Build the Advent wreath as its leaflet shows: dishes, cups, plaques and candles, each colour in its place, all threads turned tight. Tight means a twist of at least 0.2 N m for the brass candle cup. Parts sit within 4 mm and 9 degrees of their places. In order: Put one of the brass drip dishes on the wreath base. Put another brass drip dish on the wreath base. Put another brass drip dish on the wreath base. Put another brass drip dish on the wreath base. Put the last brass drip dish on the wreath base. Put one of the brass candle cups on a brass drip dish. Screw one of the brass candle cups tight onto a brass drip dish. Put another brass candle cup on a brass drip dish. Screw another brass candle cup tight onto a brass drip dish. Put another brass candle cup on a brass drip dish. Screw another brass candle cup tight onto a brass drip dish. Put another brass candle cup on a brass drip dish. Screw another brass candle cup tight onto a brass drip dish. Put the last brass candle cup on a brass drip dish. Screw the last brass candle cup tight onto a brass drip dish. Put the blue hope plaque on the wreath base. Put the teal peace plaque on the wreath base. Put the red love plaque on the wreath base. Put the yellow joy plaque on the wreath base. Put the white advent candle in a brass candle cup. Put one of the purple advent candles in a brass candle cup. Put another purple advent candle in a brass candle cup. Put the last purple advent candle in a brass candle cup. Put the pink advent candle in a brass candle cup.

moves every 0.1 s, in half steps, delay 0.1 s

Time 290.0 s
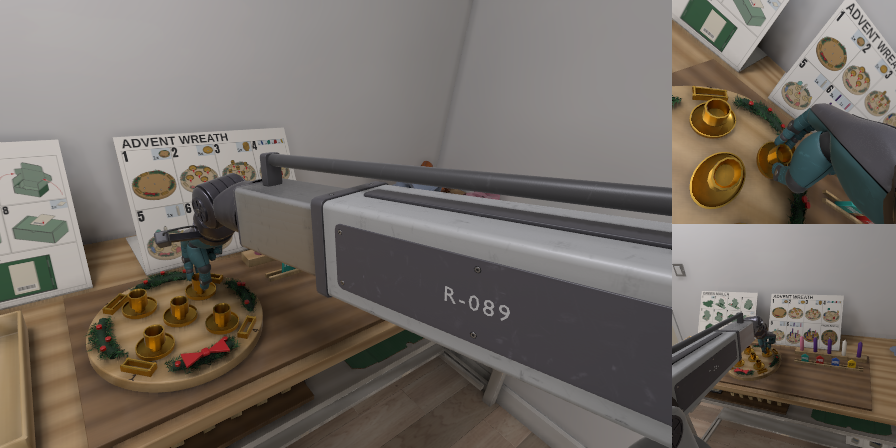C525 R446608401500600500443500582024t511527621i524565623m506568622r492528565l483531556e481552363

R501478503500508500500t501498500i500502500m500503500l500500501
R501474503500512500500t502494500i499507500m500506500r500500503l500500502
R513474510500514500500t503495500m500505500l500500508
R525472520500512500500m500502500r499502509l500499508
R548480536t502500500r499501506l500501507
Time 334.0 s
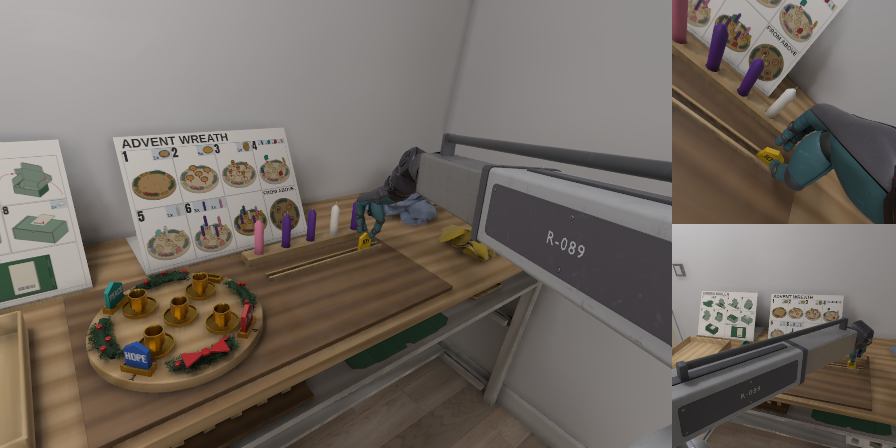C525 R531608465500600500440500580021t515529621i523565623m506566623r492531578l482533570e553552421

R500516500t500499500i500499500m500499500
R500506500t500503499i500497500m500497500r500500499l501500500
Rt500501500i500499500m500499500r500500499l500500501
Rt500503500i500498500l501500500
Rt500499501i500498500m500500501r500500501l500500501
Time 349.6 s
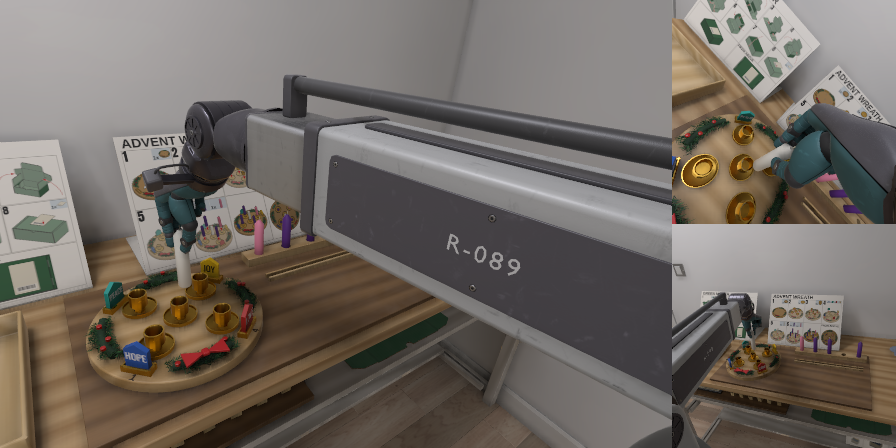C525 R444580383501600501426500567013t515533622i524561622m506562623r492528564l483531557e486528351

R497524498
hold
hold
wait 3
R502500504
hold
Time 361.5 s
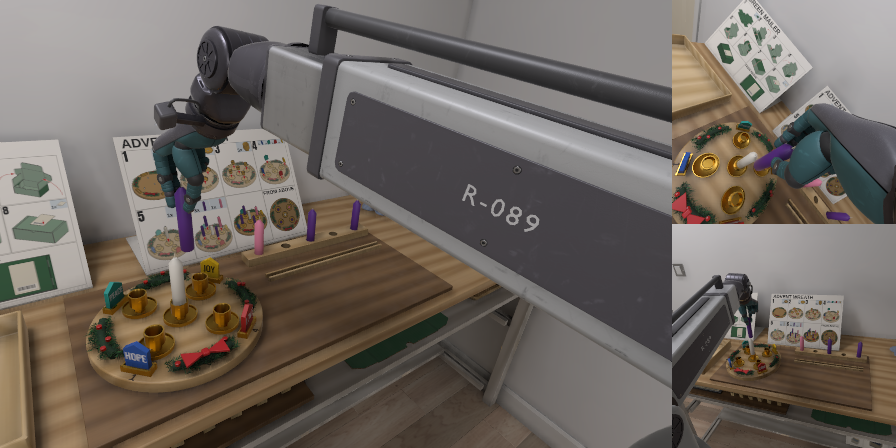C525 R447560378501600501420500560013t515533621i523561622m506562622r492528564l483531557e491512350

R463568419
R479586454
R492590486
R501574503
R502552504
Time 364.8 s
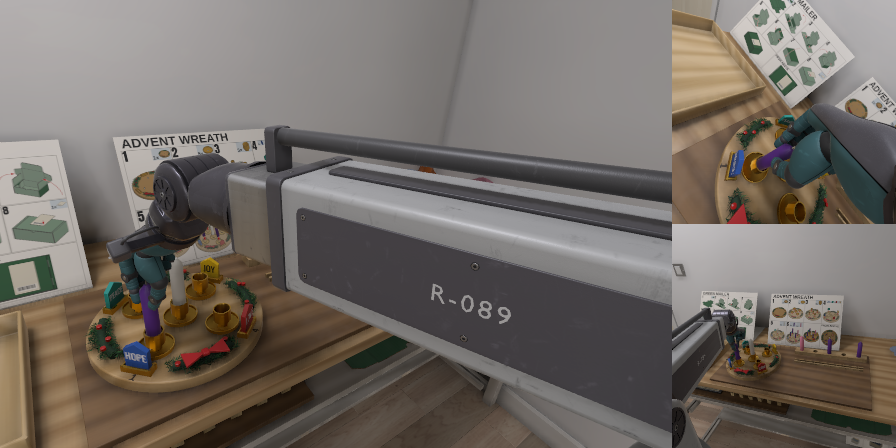C525 R440591364500600500419500558013t515533621i523561622m506562622r492528564l483531557e485538336

hold
R501500503
hold
hold
hold
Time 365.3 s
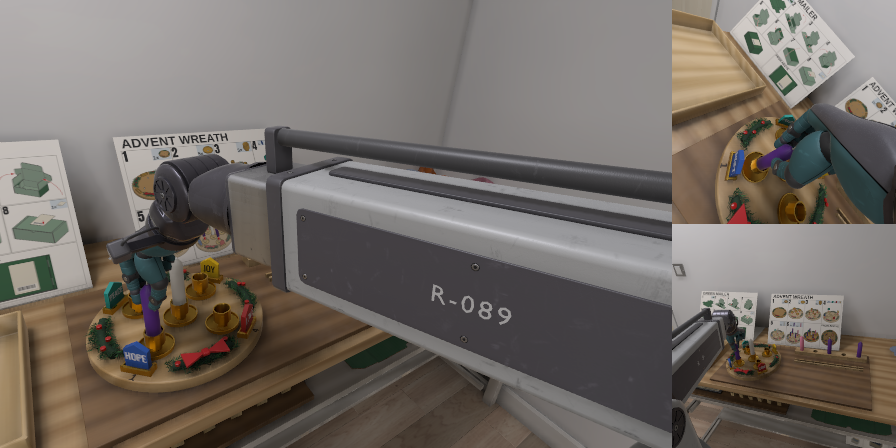C525 R440591364500600500419500558014t515532622i523560622m506562622r492528564l483531557e485538336

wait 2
Rt501506498i500498499m500496499r500500499
Rt500501500i500499500m500499500r500500499l501500500
Rt500499500i500501500m500501500r500500499l500500499
Rr499500500l500500501
Rt500499500i500501501m500501500r499500500l500500501
R501498503i500501500m500501500r500500501
R501490503t500496500i500505501m500505500r500500499
R501480503t500493500i500511501m500508500r500501504l500500506
R502470501t500491500i500511500m500510500r500501506l500501506
R502464501i500508500m500506500l500501509
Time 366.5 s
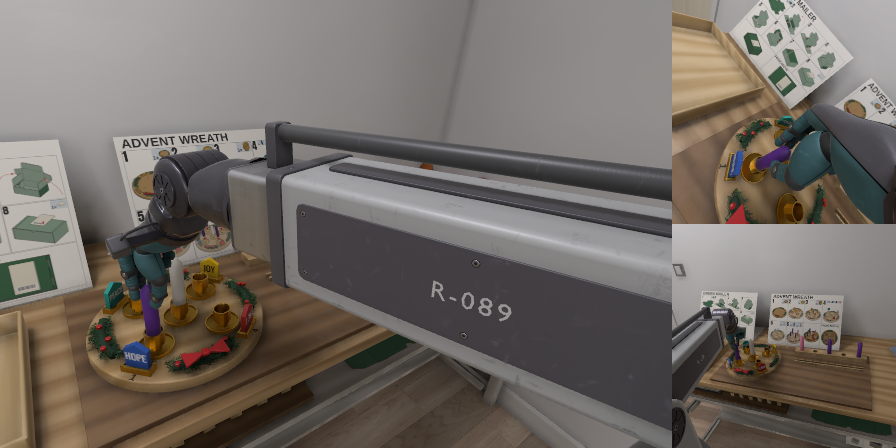C525 R440589364500600500419500558025t514527622i524566623m506568623r492528566l482531558e485536336

R501458503r500502506l500500504
R501456505r500502505l500500506
R509460517r499502504l500500505
R518470532r499501503
R530486555r500500502l500501502
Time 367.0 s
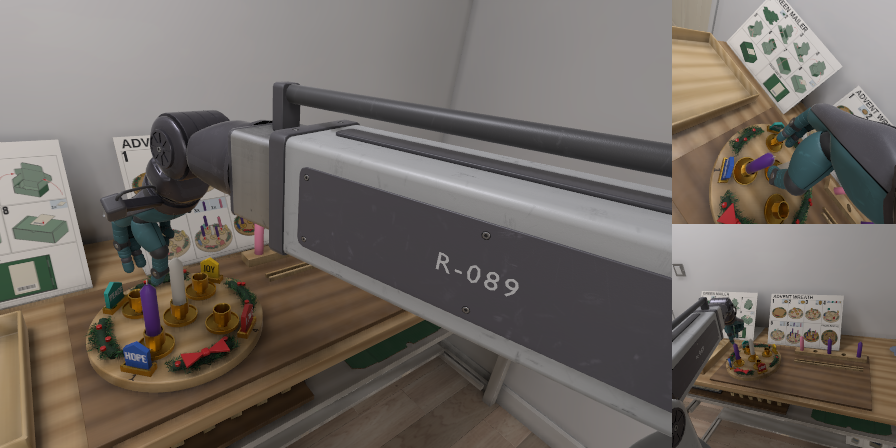C525 R441578365500600500419500558038t514521622i524574623m506574623r492531576l482531568e485527337

R542498577500502500500m501500500l500501502
R551504594
R557508607500502500500
R559508611
R560508609501502498500
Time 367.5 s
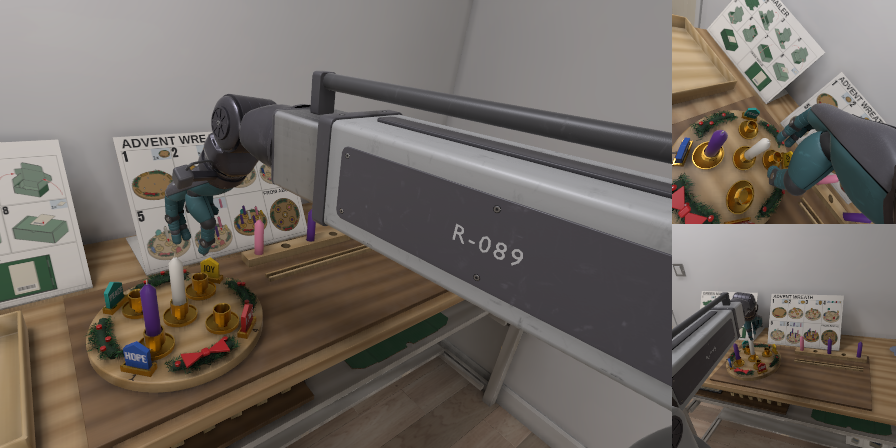C525 R452577386500600500419500559038t514521622i524574623m507574623r492531578l482532570e494526354

R559506608501504498500
R559506608
R560506609
R559508608500502500500
R557508607500504500500
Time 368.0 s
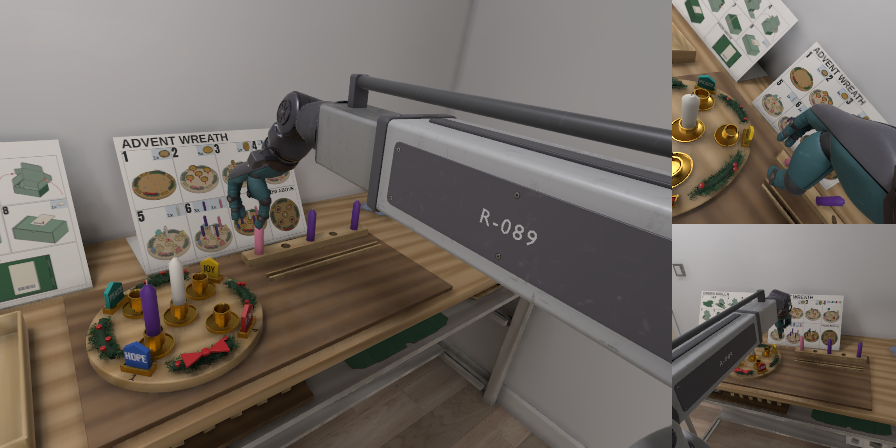C525 R469579415500600500420500560038t514521622i524574623m507574623r492531578l482532570e505528380

R559506608
R557506607503502499500
R557506607
R558508605501502498500
R556508601500504500500
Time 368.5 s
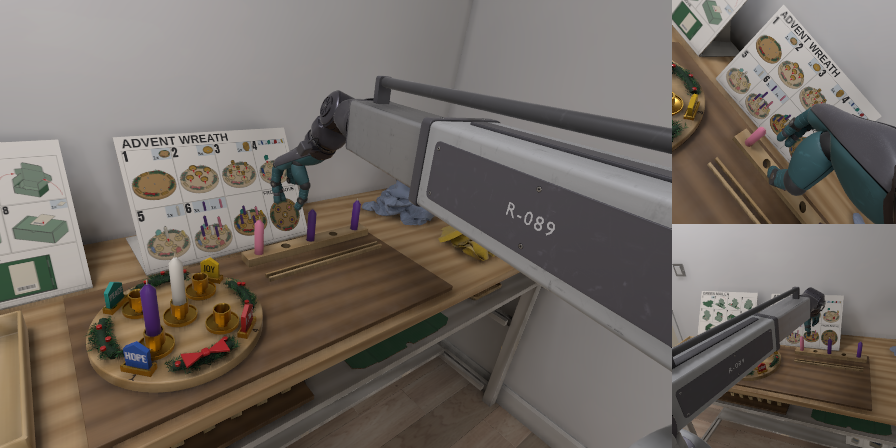C525 R484581444500600500422500562038t514521622i524574623m507574623r492531578l482532570e517529406

R548516587
R536524568
R524532542
R509532520
R502520504
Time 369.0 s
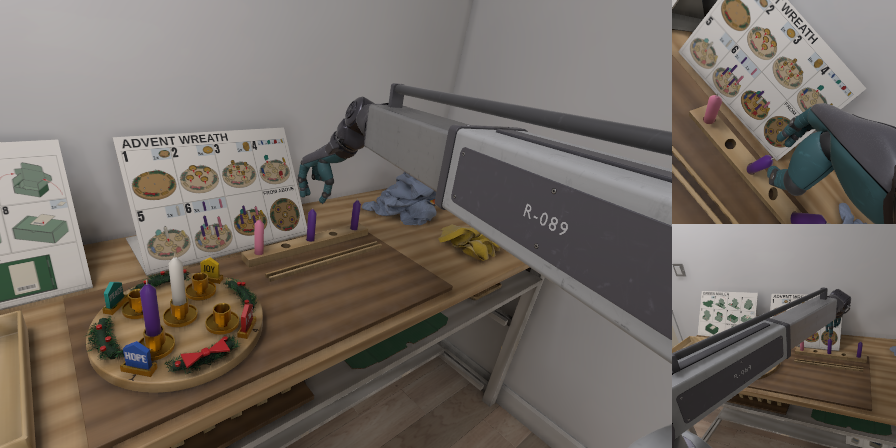C525 R496587464500600499423500563038t514521622i524574623m507574623r492531578l482532570e526534426

hold
R500500500
hold
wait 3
R498500499
hold
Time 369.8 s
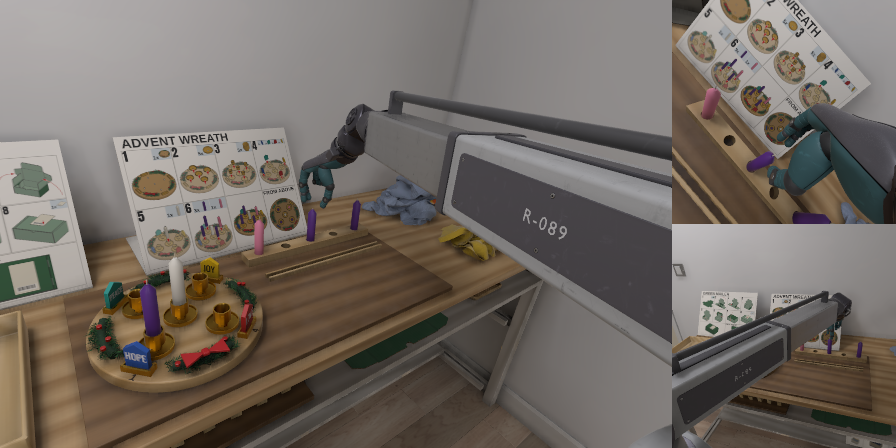C525 R496589465500600500423500563038t514521622i524574623m507574623r492531578l482532570e526536426

hold
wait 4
R500518500t501504500i500494499m500497500
R500536500t501505500m500496500
R499544502t500505500i500496500m500496500
R499542502t500502499i500499500m499500500
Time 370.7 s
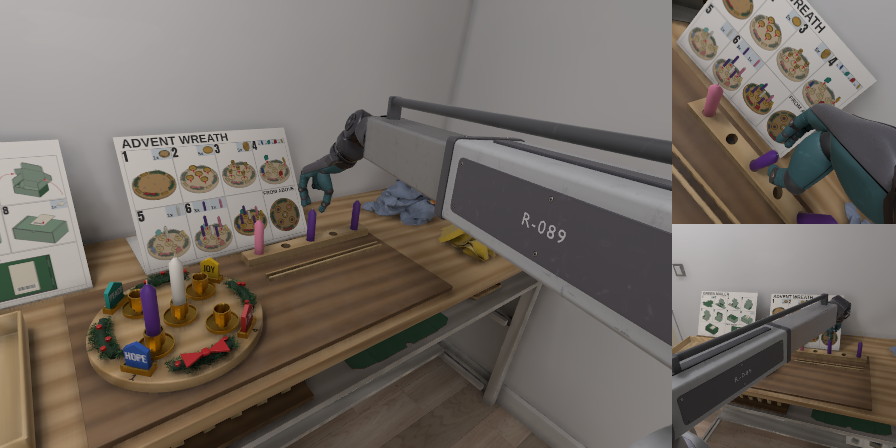C525 R496593464500600500423500563032t515523622i524570623m507572623r492531578l482532570e526540426

R500536500t500507498i500497499m499497499r500499497l501500498
R500524500t500499500i500499500m500501500r499500500l501500501
R500514500t500503500i500498500m500498500r500500499l501500500
Rt501505499i500497500m500497500r500499497l501500498
Rt500499501i500501501m500500501r500500501l500501501
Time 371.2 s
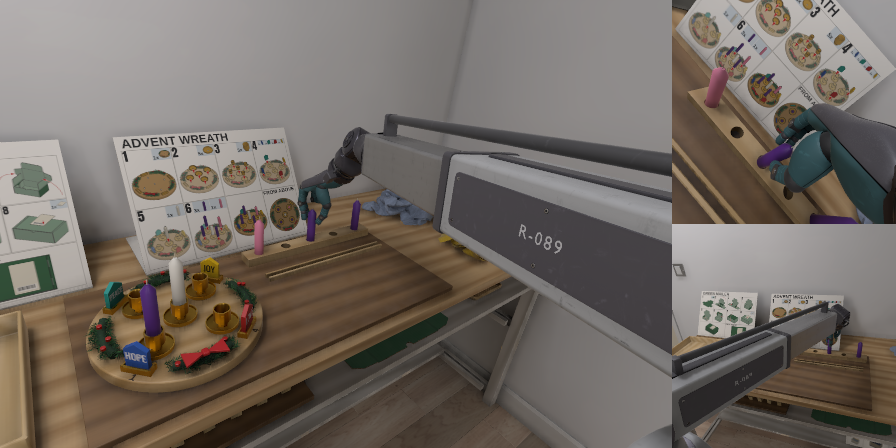C525 R496601464500600500423500563026t515527621i524567623m506570622r491531578l482532570e526547426

Ri500502500m500500501r500500501
Rt499498501i500501500m500500501
Rt500504501i500495500m500495500
Rt500505500m500494500
Rt500505500i500495500m500494500
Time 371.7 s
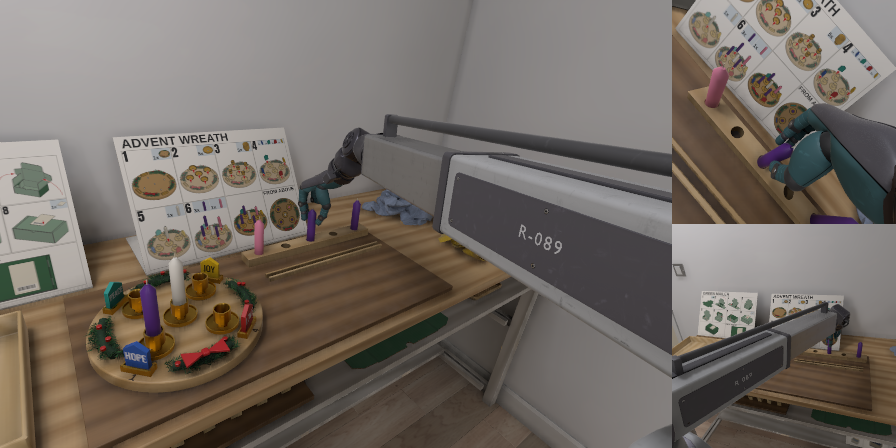C525 R496601464500600500423500563023t515529622i524566623m506567623r491531578l482532570e526547426

Rt500505500i500495499m500494500
Rt500501499i500499500m500498499
Rt500506498i500498500m500497498r500500498l501500499
Rt501511496i499497499m500495497r500499496l501499497
Rt501513495i499494498m500494497l502499496
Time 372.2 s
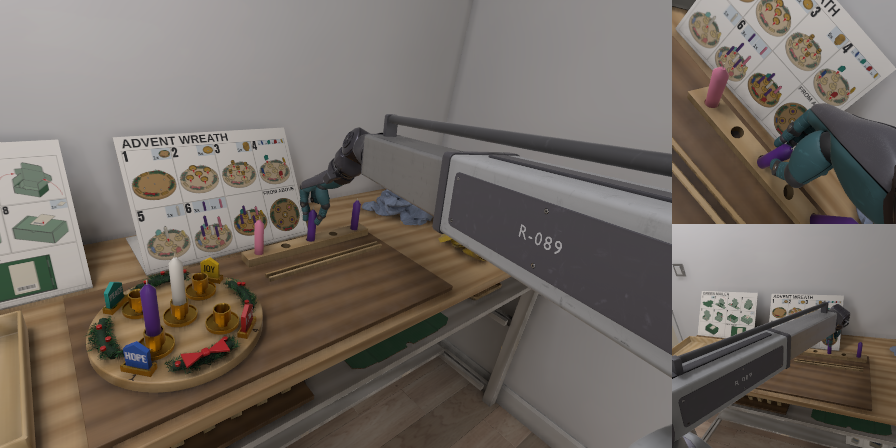C525 R496601464500600500423500563016t515531622i524562623m506563623r492531578l482532570e526547426

Rt501512496i499495499r500499496l502499496
Rm500493498r500499496l502500496
R502498501i499494499r500499496l501499496
R502490501r500499496l501499496
R500480500i499495499r500499496l501499496
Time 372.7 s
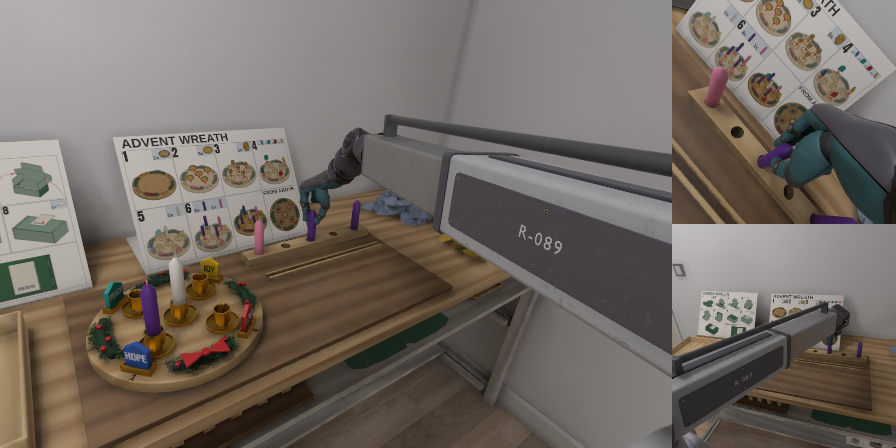C525 R496601465500600500423500563014t515533622i524561623m506562623r492530573l483531563e526547426

R500470500r500499496
R500464500r500499496l500500498
R500454500r500499496l500500498
R498444499t501510496i499497499m499494497r500500496
R495424497t501508497m499495498l500501499
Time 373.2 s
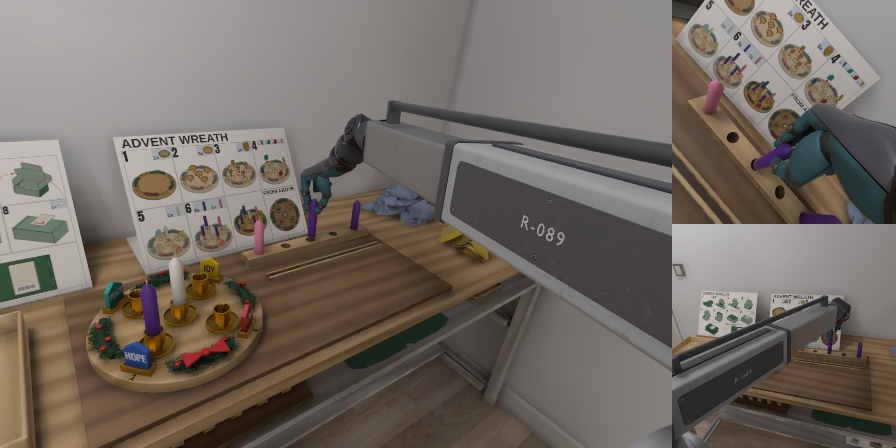C525 R496593464500600500423500563013t515533622i524561623m507562623r492528568l483530559e526539426

R487408487
R461422456m500496498r500501498
R435446426t501509497
R419474409t501511497m500495498r500501498
R416492407t501512496i500496499
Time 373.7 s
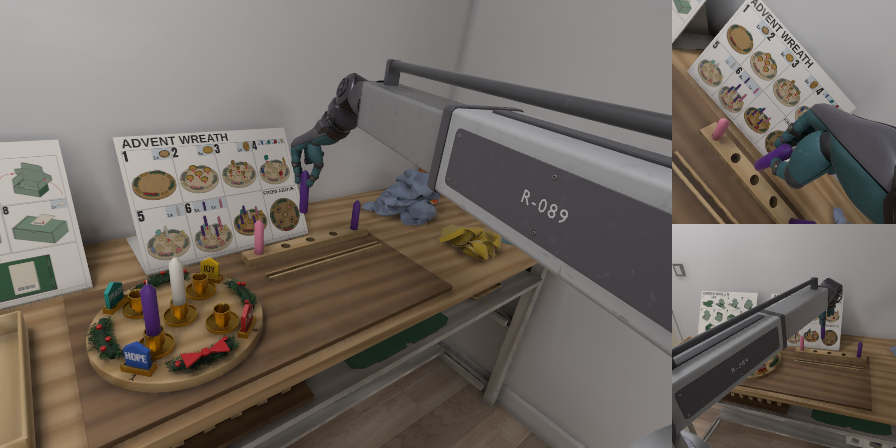C525 R488573455500600500423500563014t515532622i523561623m506562623r492529565l483531557e519523417

R414500403m500494498
R415502404i499495499
R414502406500498500500r499500498
R414500403
R415500404
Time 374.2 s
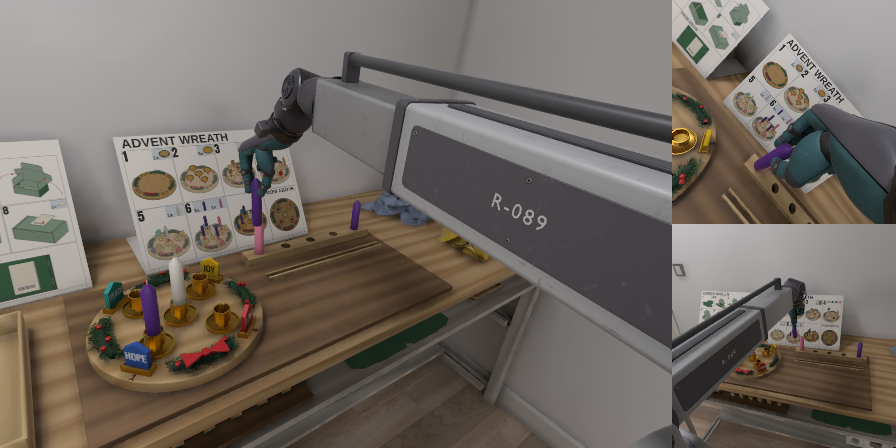C525 R464573429500600500423500563014t515533622i524561623m506562623r492529564l483531557e500522393

R415500404
R417500405
R415500404497498501500
R415502404
R419508409
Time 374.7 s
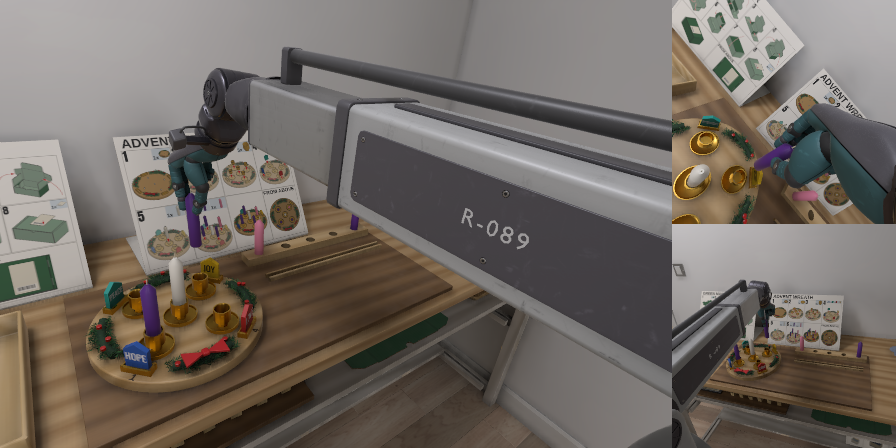C525 R441572403501600500422500563013t515533622i523561623m506562623r492529564l483531557e481522370

R433528425
R452548448
R474552473499498502500
R491542492t500510497m500494498l501500500
R498524499t499509497i500496499m500495498
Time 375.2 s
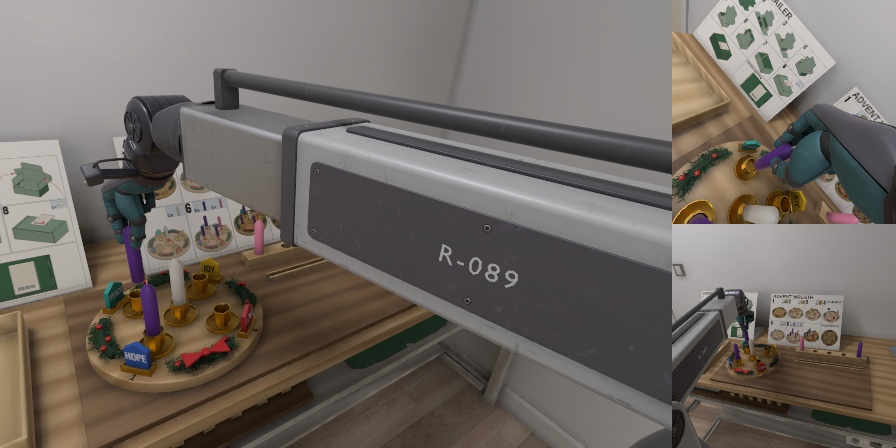C525 R425581385501600500422501562013t515533622i523561623m506562623r492529564l483531557e468529355

Rt499507497i500497499l501500501
Rr500500499
hold
Rt501508498
hold
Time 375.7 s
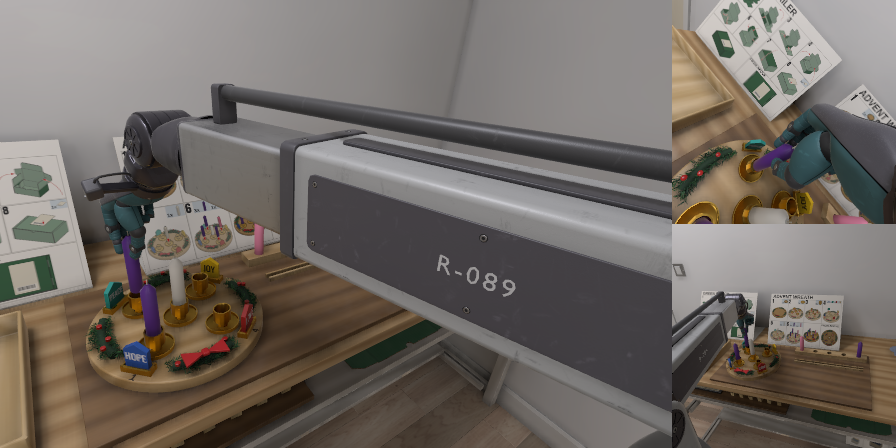C525 R425584385500600500421500562014t514532621i524561622m506562623r492529564l483531557e468532355

R502500504
R504500505t501509497
hold
Rt501510497
Ri499496499
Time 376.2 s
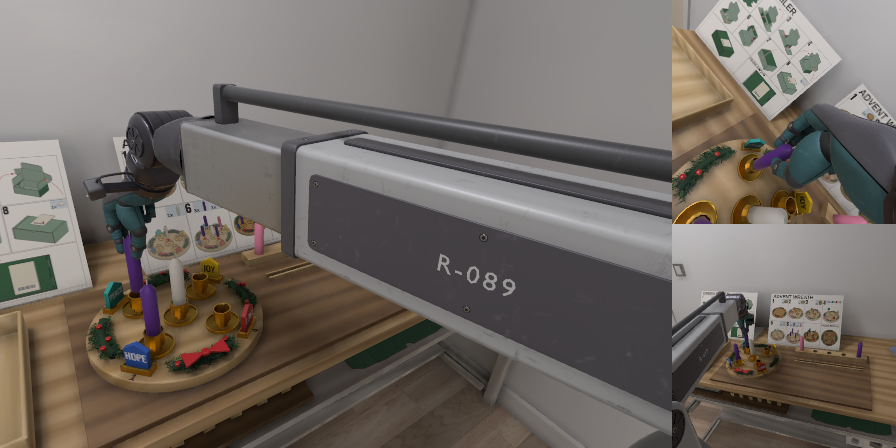C525 R425584385500600500421500562014t515533621i524561622m506562623r492529564l483531557e468532355

Rm500494498
hold
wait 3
R501500503
R498502503
R498506503
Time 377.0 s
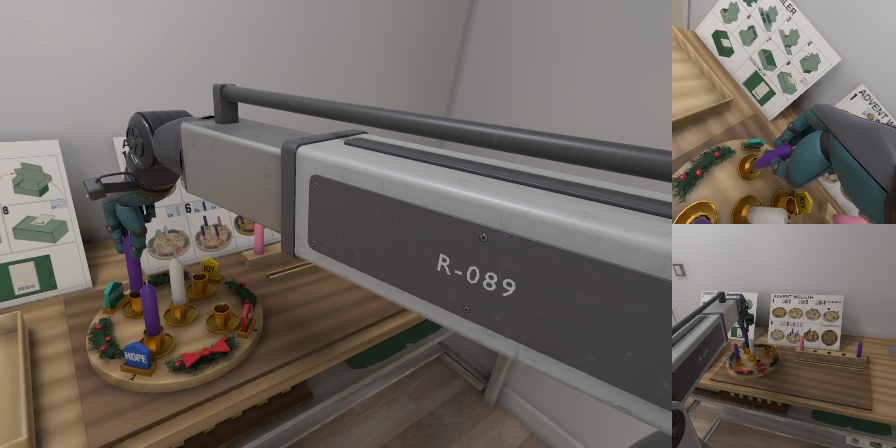C525 R425584385500600500421500562014t515533621i524561622m506562623r492529564l483531557e468532356

R500510504
R501512503
R502512501
R502512501
R501510503
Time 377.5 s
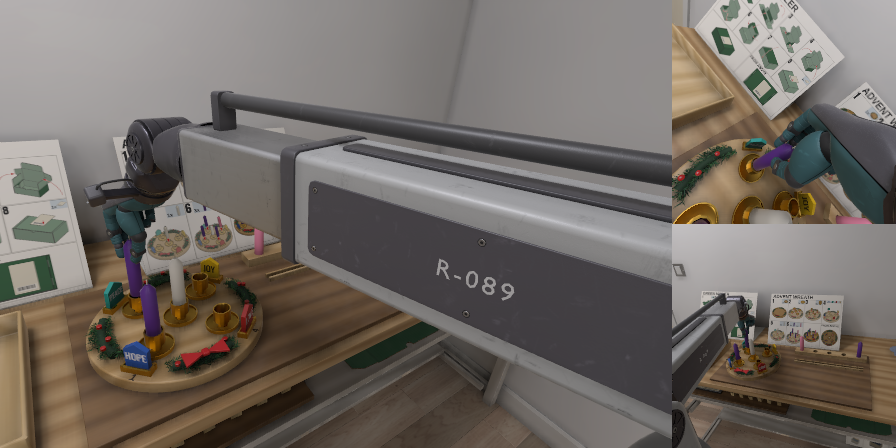C525 R425587386500600500421500562014t515533621i524561622m506562623r492529564l483531557e468534356

R501510503
R501510503
R502512501
R502512501
R502510501
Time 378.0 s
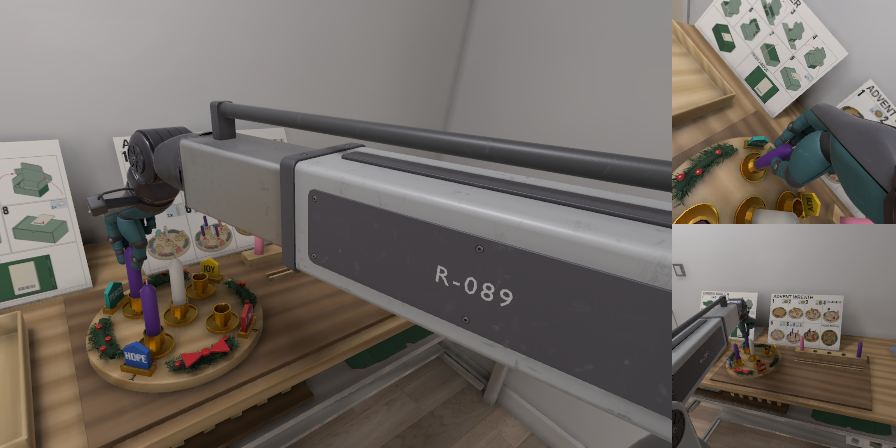C525 R425590386500600500421500562014t515533622i524561622m506562623r492529564l483531557e468537356

R501508503
hold
hold
Rt500508498m500495498
Rt500503499i500499500m500498499r500500499l501500500
Rt500499500i500501500m500501500r500500501l500500501
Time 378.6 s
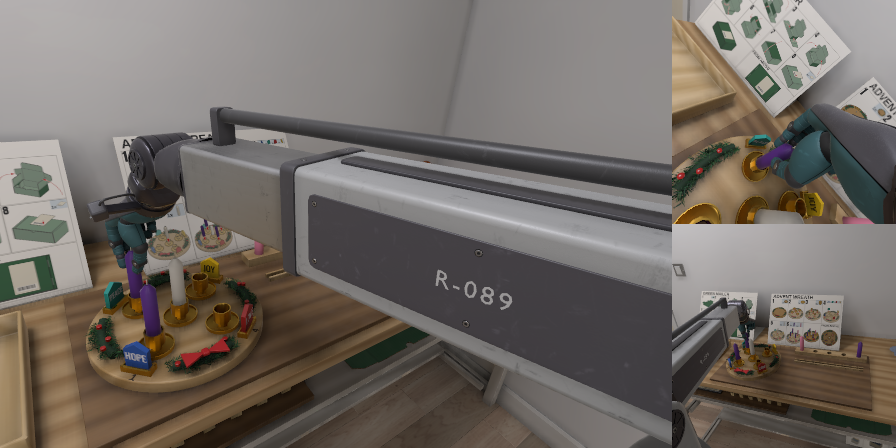C525 R425592386500600500421500562014t515533622i524561622m506562623r492529564l483531557e468538356

Rr499500500l500500501
Rt500499500i500501500m500501500r500500499l500500501
Rt500499500i500501500m500501500r500500499l500500499
R502490501t500497500i500503500m500503500
R502480501t500493500i500508500m500507500r500500503l500500504
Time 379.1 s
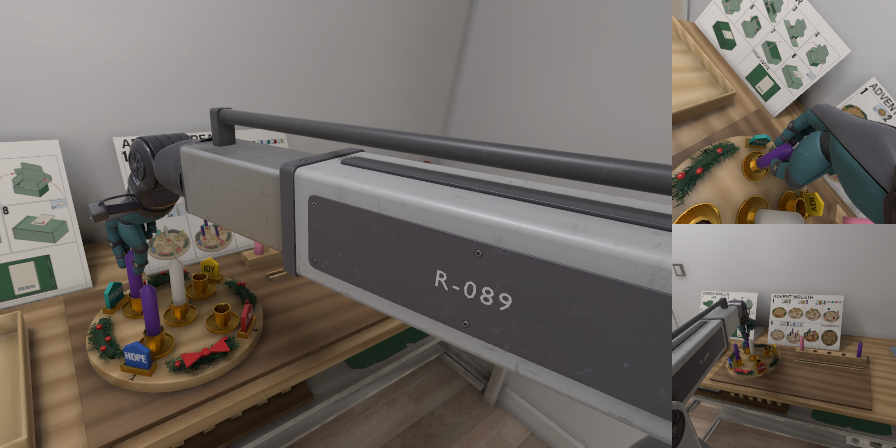C525 R425592386500600500421500562017t515531622i524563622m506564623r492529565l482531557e468538356

R502470501t500491500i500511501m500510500r500499506
R501462503r499501509l500501507
R501456503i500504500m500504500l500501509
R504456505r499503507l500501509
R515460514500502500500r500501503l500500505
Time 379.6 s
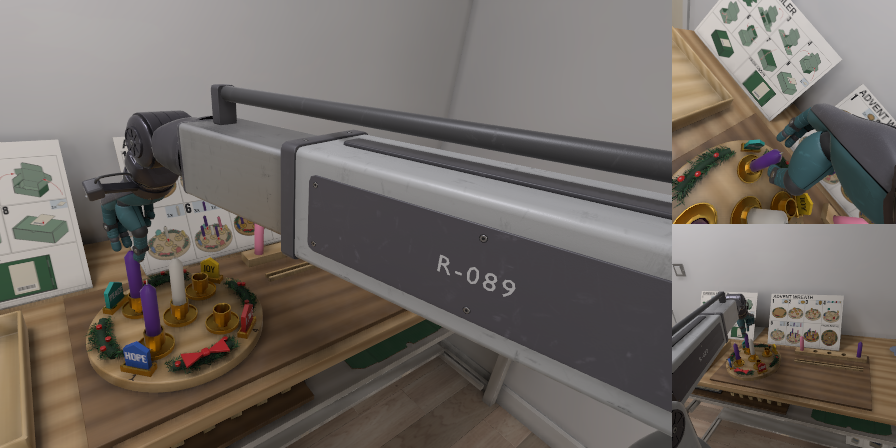C525 R425584386500600500421500562037t515522622i524574623m506574623r491529573l482531564e468531356

R529470529r500501502l500501504
R550484553500502500500r500501501
R570496573500504500500
R585504587500504500500
R591506593500504500500
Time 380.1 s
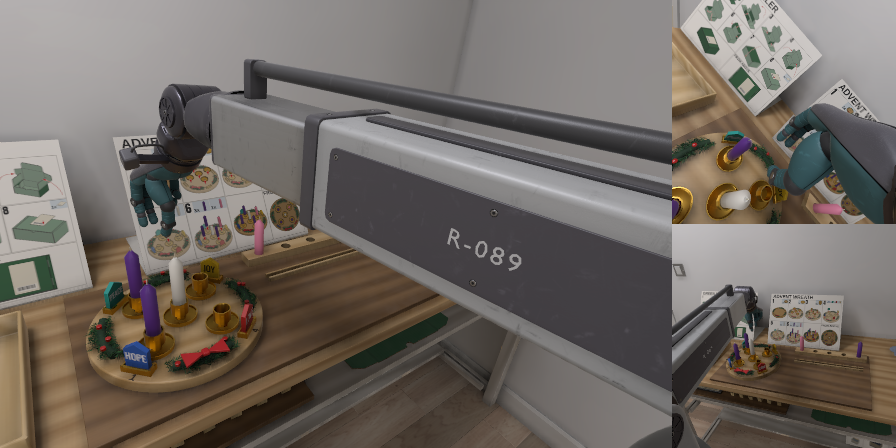C525 R435577396500600500423500564038t515521622i524574623m506574623r491532578l482532570e476526364

R594506596500506500500
R594506596500506500500
R594506596501504498500
R593506594501504498500
R593506594501506498500
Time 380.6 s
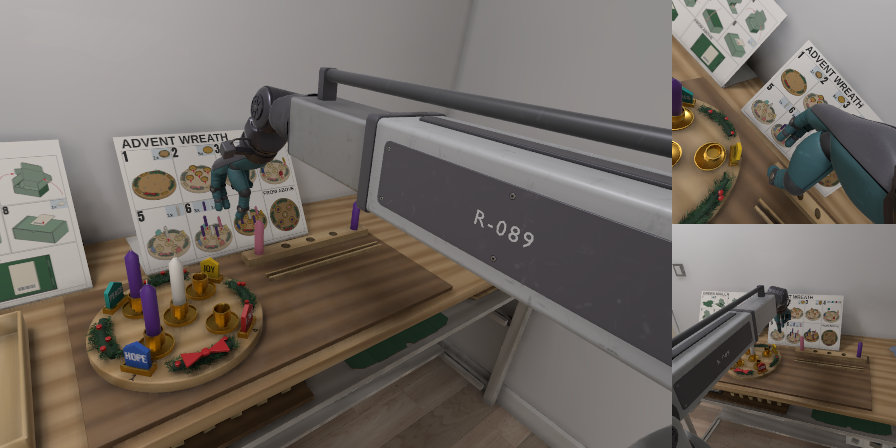C525 R460579421500600500425500567038t515521622i524574623m506574623r491532578l482532570e497527385

R592504595500506500500
R592504595500506500500
R593506594501506498500
R591506593
R593506594503504499500
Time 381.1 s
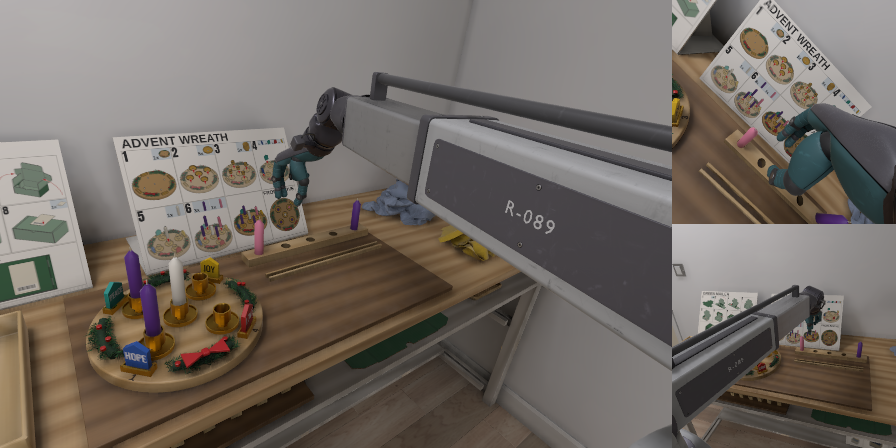C525 R485580446500600499429500570038t515521622i524574623m506574623r491532578l482532570e516528407

R592506595502506501500
R591504593500506500500
R591504593501506498500
R588506590
R578514580501504498500
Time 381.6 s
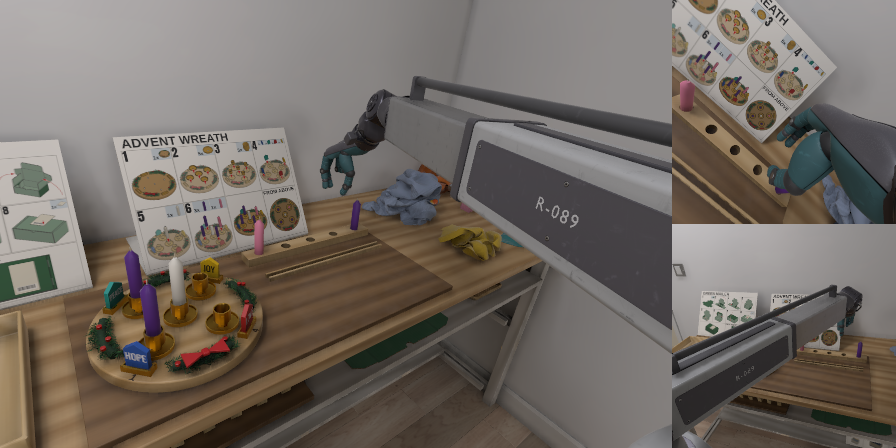C525 R510581471500600500432500573038t515521622i524574623m506574623r491532578l482532570e537529430

R566522565
R541530541500504500500
R518534520
R504522505
R500508500
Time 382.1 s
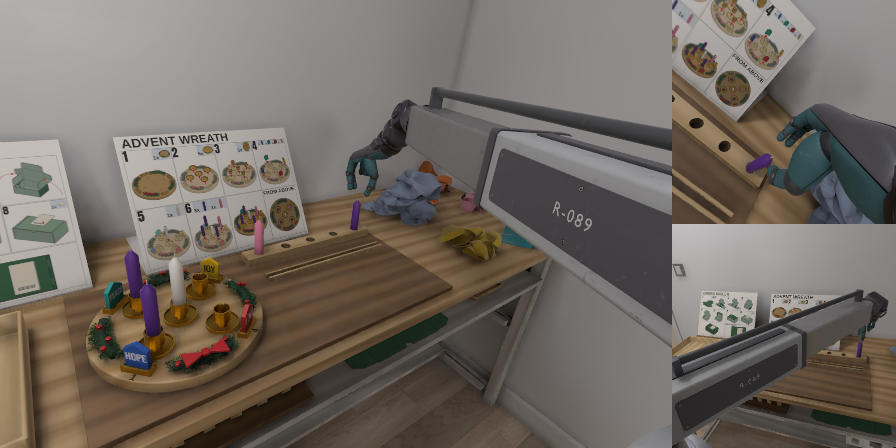C525 R525588486500600499434500575038t515521622i524574623m506574623r491532578l482532570e549535443

hold
hold
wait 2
R498500499
hold
R498500499
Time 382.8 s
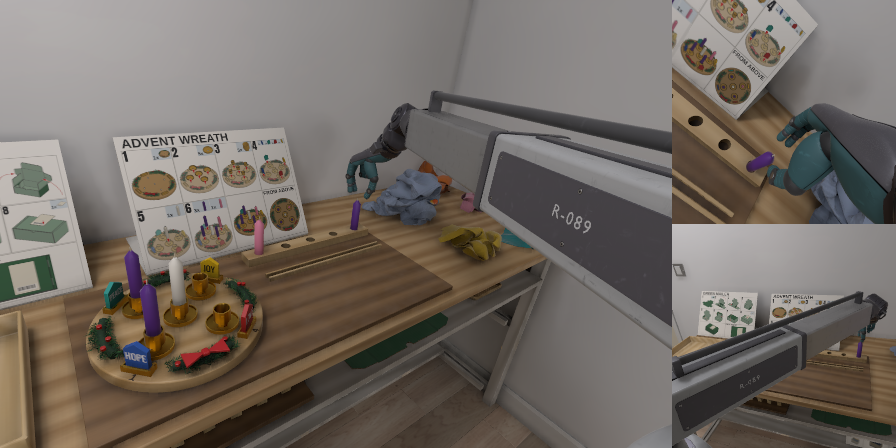C525 R525589486500600500434500575038t515521622i524574623m506574623r491532578l482532570e549536443

hold
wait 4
R498518499t500503500i500498500m500496499
R498536499t500505500i500496500m500494499
R497544501m500495500
R499542502t500499500i500501500m500501500
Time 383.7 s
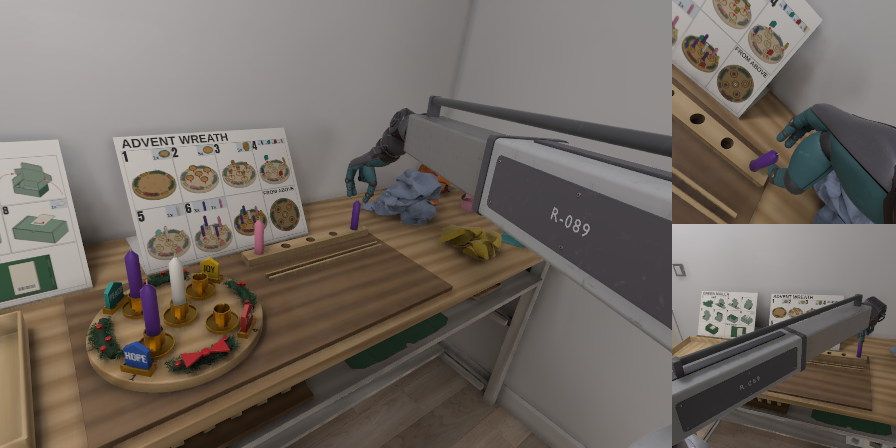C525 R525593486500600500434500575033t515523622i524572623m506571623r491532578l482532570e548539443

R500536500t500504499i499499500m500498500r500499498l501500500
R500526500t500500501i500499500m500499500r500500499l500500501
R499512502t500501500i499500500m500499500
Rt500505499i500498500m500497499r500499498l500500499
R500500500t500501500m500500501r500499500l500500501
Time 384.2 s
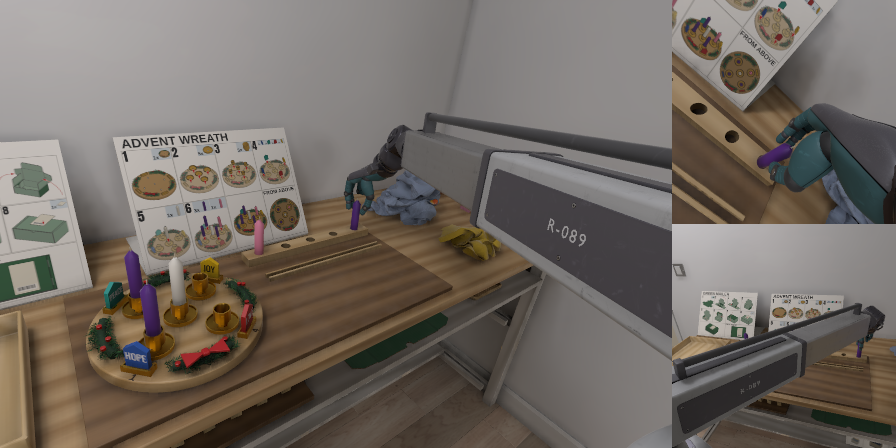C525 R525601486500600500434500575028t515526622i524570623m506569623r491532578l482532570e548547443

Rt500504499i500499500m500499500r500500499l501500500
Rt500499500r500500501l500500501
Rt500503500i500497500m500496500
Rt500506501i500493500m500493500
Rt500508501i500490499m500495500r500500499
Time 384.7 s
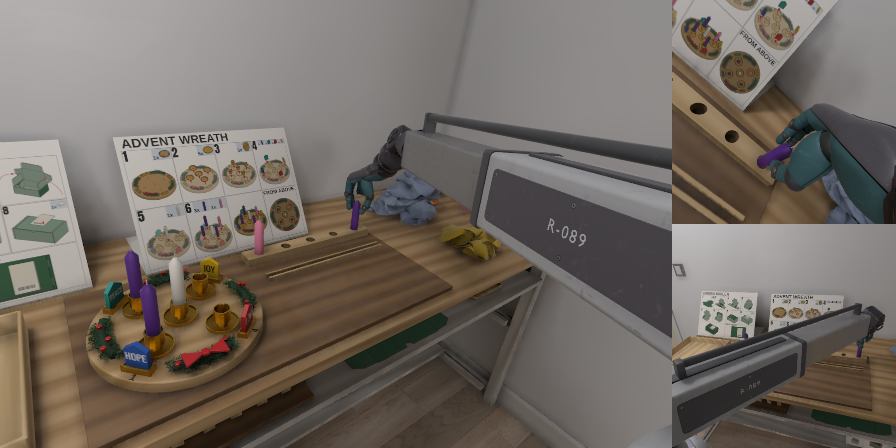C525 R525601486500600500434500575022t515530621i523567623m506566623r491531579l482532570e548547443

Rt500503501i500495500m500495500
Rt500501499i500501500m500499499
Rt501506498i500499500m500497499r500500499l501500500
Rt501511496i499496499m500495498r500499496l501500497
Rt501509497i499496499m500495498l502499496
